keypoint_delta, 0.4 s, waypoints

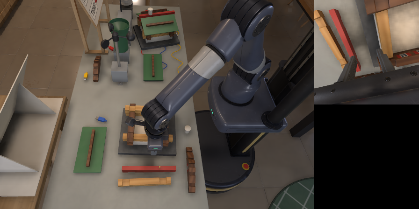R 24 727 316, 0 100 1, -2 -1 100, 47. Base. Camera 839, 4 82 57, 100 -5 0

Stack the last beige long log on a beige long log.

R496558395502499501499499500 B500500500
